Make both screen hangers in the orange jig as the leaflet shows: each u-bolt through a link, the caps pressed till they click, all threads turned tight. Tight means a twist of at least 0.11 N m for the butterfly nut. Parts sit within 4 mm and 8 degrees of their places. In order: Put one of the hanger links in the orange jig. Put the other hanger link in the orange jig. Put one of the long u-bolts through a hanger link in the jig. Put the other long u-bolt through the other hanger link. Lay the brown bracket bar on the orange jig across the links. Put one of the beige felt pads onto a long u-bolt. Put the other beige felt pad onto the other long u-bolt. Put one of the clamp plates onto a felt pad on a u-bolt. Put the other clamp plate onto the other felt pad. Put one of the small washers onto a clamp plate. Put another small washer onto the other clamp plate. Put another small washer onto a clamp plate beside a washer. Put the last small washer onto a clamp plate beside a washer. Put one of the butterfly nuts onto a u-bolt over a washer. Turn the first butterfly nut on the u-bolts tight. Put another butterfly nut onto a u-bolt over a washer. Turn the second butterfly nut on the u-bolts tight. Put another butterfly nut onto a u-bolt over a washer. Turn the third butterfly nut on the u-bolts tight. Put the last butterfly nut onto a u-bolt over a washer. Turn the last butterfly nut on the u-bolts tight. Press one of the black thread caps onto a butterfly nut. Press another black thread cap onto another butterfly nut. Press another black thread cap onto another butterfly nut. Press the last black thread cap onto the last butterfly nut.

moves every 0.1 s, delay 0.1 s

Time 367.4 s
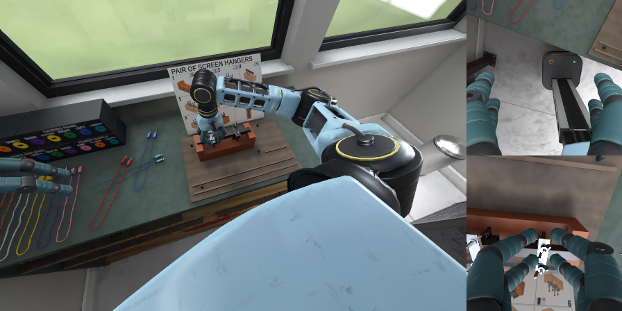C559 R482620345500600501420500440014t518485631i519515631m481515631r481485631e558575335 L415563266500600500580500560112t519566631i519434631m481434631r481566631e389521196 E464558

R508499510500416500500
R505500511500416499500e503487504
R503502512500416499500
R499508513501416500500
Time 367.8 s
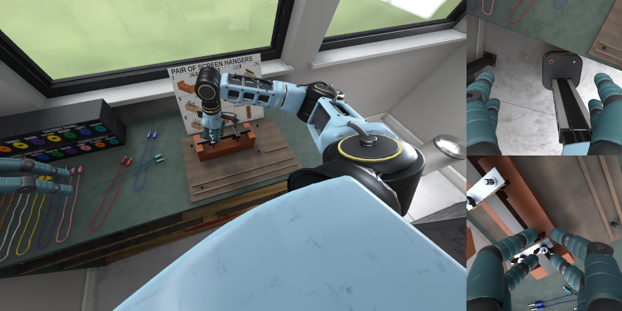C559 R484621348500600500486500401014t518485631i519515631m481515631r481485631e559573336 L415563266500600500580500560112t519566631i519434631m481434631r481566631e389522196 E464558

R497513511501421500500
R497512508501441500500
hold
R500503501500485500500
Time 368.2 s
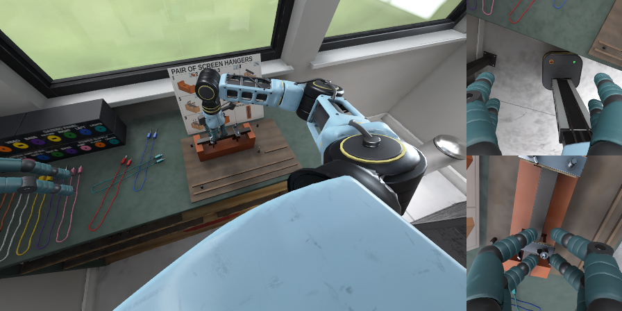C559 R483624351500600500562500421014t518485631i519515631m481515631r481485631e558571336 L415563266500600500580500560112t519566631i519434631m481434631r481566631e389521196 E464558

hold
hold
hold
hold
R502499496500525500500t500501500i500499500m500499500
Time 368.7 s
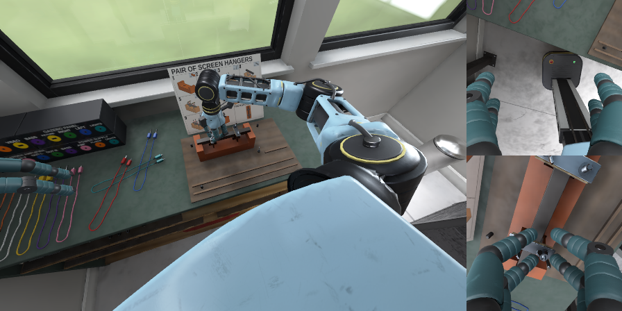C559 R483625351500600500565500424014t518485631i519515631m481515631r481485631e558571337 L415563266500600500580500560112t519566631i519434631m481434631r481566631e389522196 E464558

R504499492501550500500t500504498i500494498m500494498r500505498
R504499488501570500500t500502500i500498500m500498500r500502500
R503499486500579500500t500505498i500493497m500493497r500506498
R500499486500582500500t500508497i500488495m500488495r500512495
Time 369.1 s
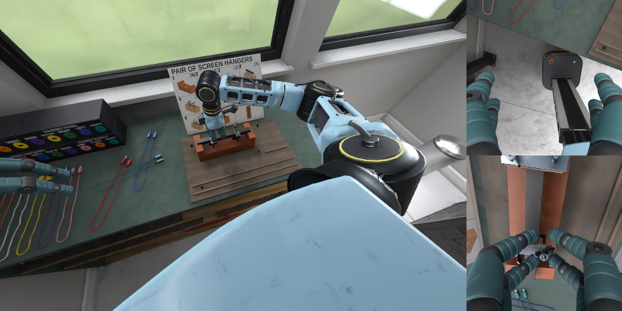C559 R484624349500600501522501402009t518487631i519512630m481513631r481486630e559573336 L415563266500600500580500560112t519566631i519434631m481434631r481566631e389522196 E464558

R497500486500583501500t500499501i500501501m500500501r500501501e497508498
R494499488500584500500m500503501
R492500489500584501500m500506502r500496502
R491500491499584501500r500497502
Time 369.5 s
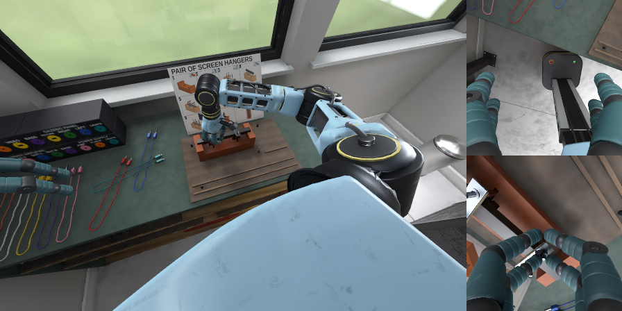C559 R483624346500600501438501421006t518488631i519510630m481512631r481488631e558576335 L415563266500600500580500560112t519566631i519434631m481434631r481566631e389521196 E464558

R489500494500584501500m500503501
R489500497500584500500r500498501
R488500499500584500500m500501501
R488500502500583501500
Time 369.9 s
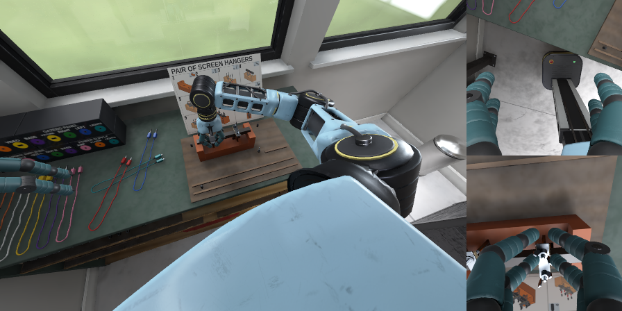C559 R479624344500600501400500499009t518487631i519512631m481515632r481486632e554580334 L415563266500600500580500560112t519566631i519434631m481434631r481566631e389521196 E464558

R489499505500583501500m500499500
R491499507500584501500r500501500
R493499508500580501500m500498499r500501499
R495499506500559500500m500497499r500502499e490506497
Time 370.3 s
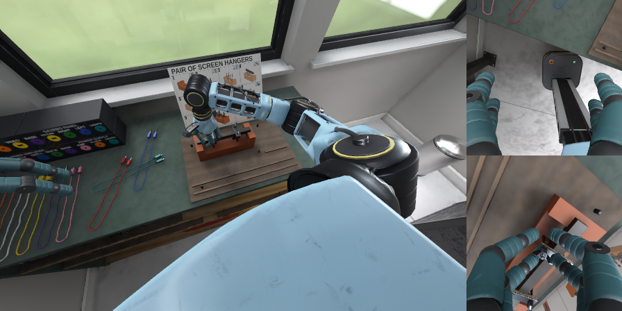C559 R476624345500600500436500577010t518487631i519512631m481516632r481485632e549584332 L415563266500600500580500559112t519566631i519434631m481434631r481566631e389521196 E464558

R498497503501531500500
R501495498501490500500m500497499r500502499
R505493493501456500500t500498500i500503500m500499499r500500499
R508492491500433500500
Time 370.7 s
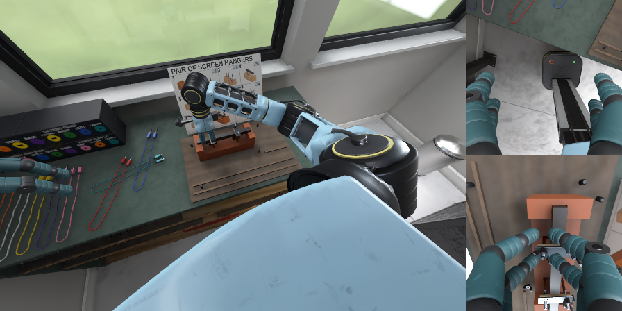C559 R475623346500600500461500592010t518487631i519512631m481514631r481486631e549584332 L415563266500600500580500560112t519566631i519434631m481434631r481566631e389521196 E464558

R510492490500422500500m500501500
R512492493500418500500i500501500r500499500
R513494495500417499500m500501500
R513496498500417499500m500501500
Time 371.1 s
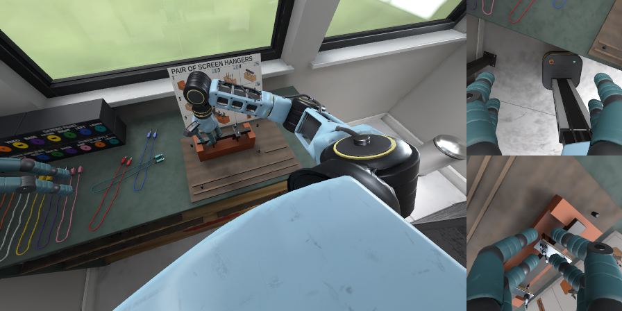C559 R478621344500600501406499535014t518485631i519515631m481514631r481486631e553580334 L415563266500600500580500560112t519566631i519434631m481434631r481566631e389521196 E464558

R513497501500417499500
R513499503500416499500
R512499506499416499500
R510500508500416499500
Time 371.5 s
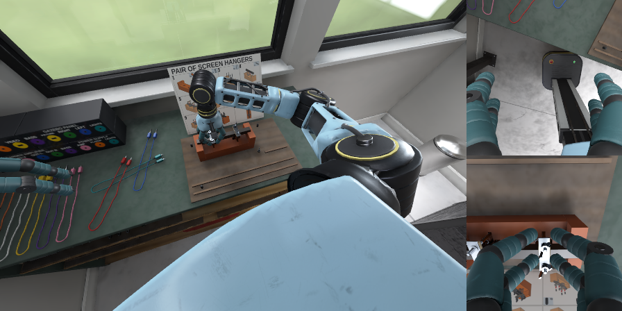C559 R481620344500600501409500459014t518485631i519515631m481515631r481485631e557577335 L415563266500600500580500560112t519566631i519434631m481434631r481566631e389521196 E464558

R508499510500417499500
R505500511500417500500
R503502512500416499500
R500507512500416500500e498492503
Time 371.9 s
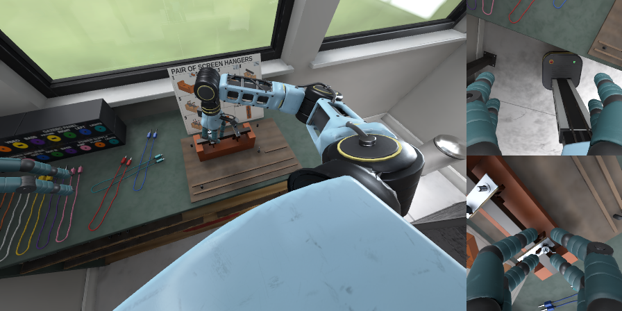C559 R484620348500600500485500401014t518485631i519515631m481515631r481485631e559573336 L415563266500600500580500560112t519566631i519434631m481434631r481566631e389521196 E464558

R497513511500420500500e495494503
R497512508501441500500
R498508504501465500500
hold
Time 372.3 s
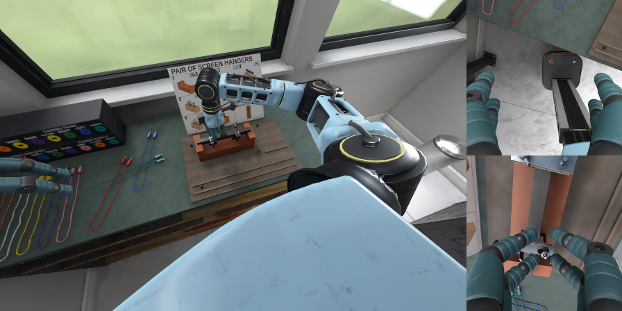C559 R483624351500600500555500416014t518485631i519515631m481515631r481485631e558571336 L415563266500600500580500559112t519566631i519434631m481434631r481566631e389521196 E464558

hold
hold
hold
R503499496500523500500t500502500i500498500m500499500
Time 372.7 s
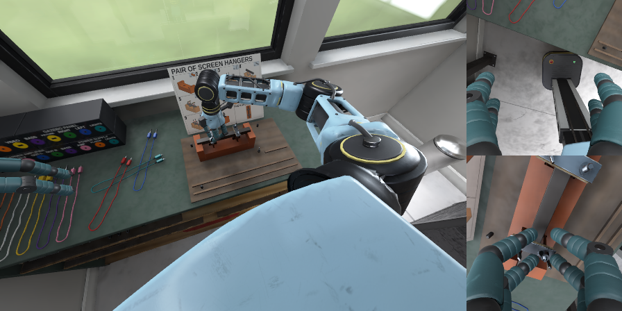C559 R483624351500600501566500425014t518485631i519515631m481515631r481485631e558571337 L415563266500600500580500559112t519566631i519434631m481434631r481566631e389521196 E464558

R505499493499546500500t500505498i500493498m500494498r500506498
R505499489499564500500t500501500i500499500m500499500r500500501
R504500488500572500500t500501500i500499500m500499500r500501500
R501500487500574500500t500499501r500500501
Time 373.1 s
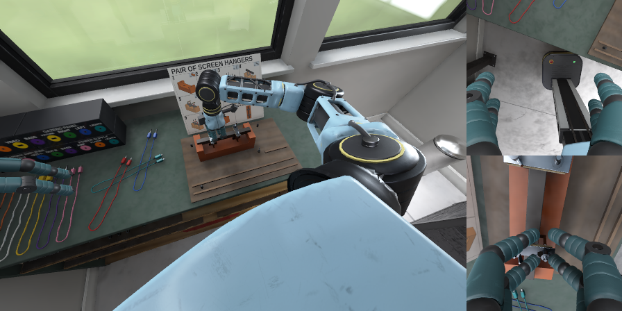C559 R484624349500600500526500404008t518488631i519512631m481513631r481487631e559573336 L415563266500600500580500560112t519566631i519434631m481434631r481566631e389521196 E464558

R499500487500575500500i500501500
R496500488500575500500
R494500489500576500500
R492500491500576500500e491509498
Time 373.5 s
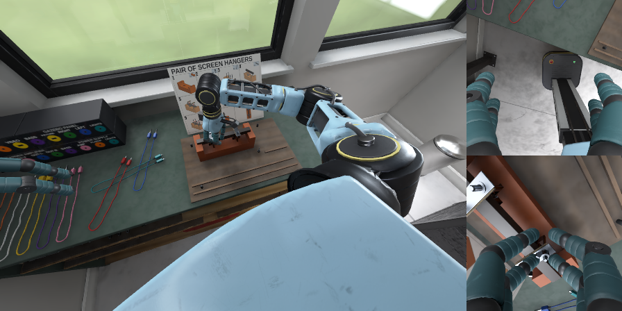C559 R483624346500600500449500414010t518487631i519513631m481513631r481486631e559576335 L415563266500600500580500560112t519566631i519434631m481434631r481566631e389521196 E464558

R490500492500576500500
R489500495500576500500
R489499497500576500500r500502499
R489500500500576501500
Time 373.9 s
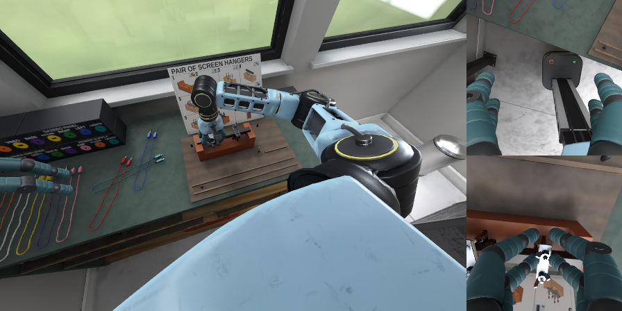C559 R480624344500600500403500478010t518487631i519513631m481513631r481486632e555579334 L415563266500600500580500560112t519566631i519434631m481434631r481566631e389521196 E464558

R489500502500575500500
R490500504500575500500
R491500505500573500500m500500501
R493500505501559500500
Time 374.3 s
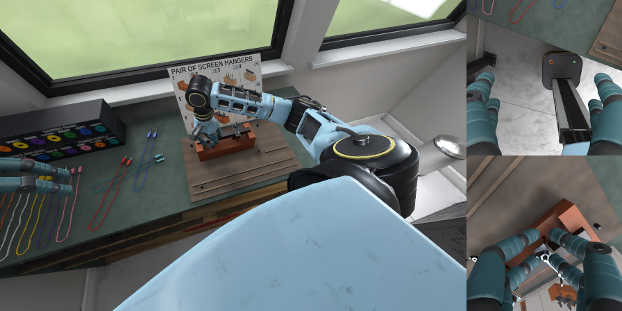C559 R477624345501600499416501555010t518487631i519513631m481513631r481487631e550583332 L415563266500600500580500559112t519566631i519434631m481434631r481566631e389521196 E464558

R496500504501543500500
R498499503501530500500m500499500
R499499502500523501500
R499499502500520501500m500498499
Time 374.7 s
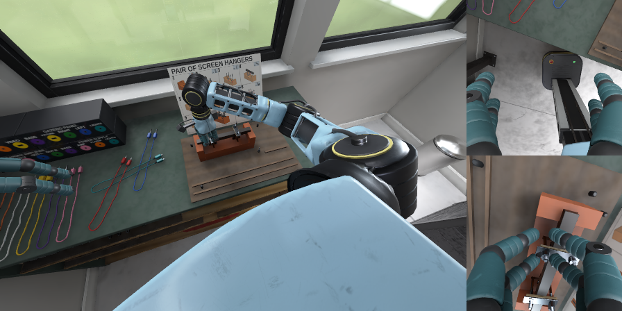C559 R475624346501600500449500586010t518487631i519513631m481514632r481487631e549585331 L415563266500600500580500559112t519566631i519434631m481434631r481566631e389521196 E464558

R500500502500520500500e498500500
R500500502500519500500m500497499
R500500502500519500500
R500499502501519500500e499497502
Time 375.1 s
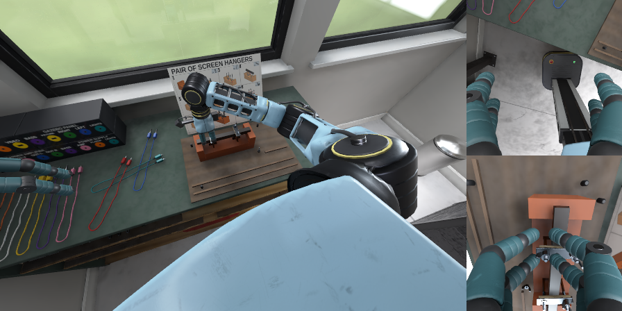C559 R475624347500600499471501596010t518487631i519513631m481514632r481486631e548585331 L415563266500600500580500560112t519566631i519434631m481434631r481566631e389521196 E464558

R500499502501519500500m500496498r500503499e500494503
R500499502500516500500
R501499502500512500500
R501500501500509500500m500495498
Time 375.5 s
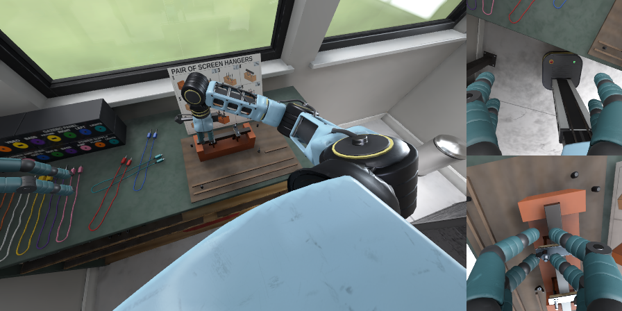C559 R475625348500600500489500599010t518487631i519513631m481515632r481486631e548584332 L415563266500600500580500559112t519566631i519434631m481434631r481566631e389521196 E464558

R501499500500508500500r500504499
R501499499500498500500
Rm500494498
hold
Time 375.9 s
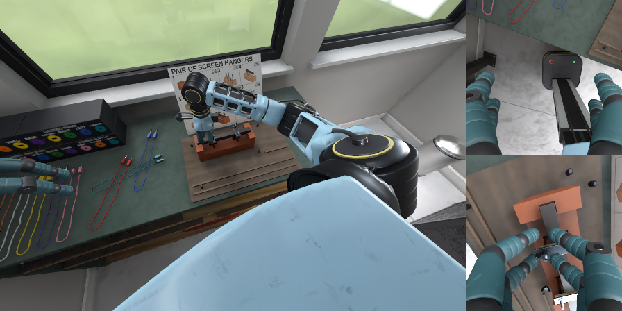C559 R475625348500600500493500600010t518487631i519513631m481515631r481486631e548584332 L415563266500600500580500560112t519566631i519434631m481434631r481566631e389522196 E464558

hold
Rm500494498r500505499
R501499499500502500500
R501500499500505500500
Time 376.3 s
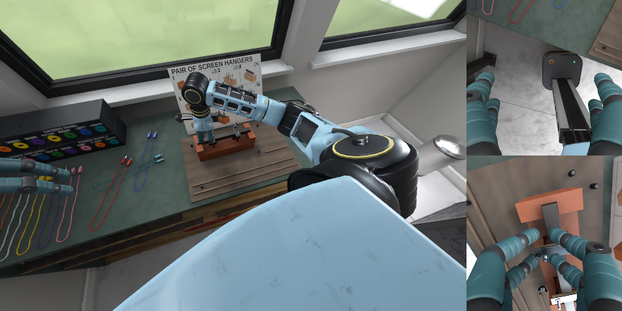C559 R475625348500600500490500600010t518487631i519513631m481514631r481486631e548584332 L415563266500600500580500560112t519566631i519434631m481434631r481566631e389522196 E464558

R501500499501507501500
Rr500505498
Rm500493497
R501499499500502500500
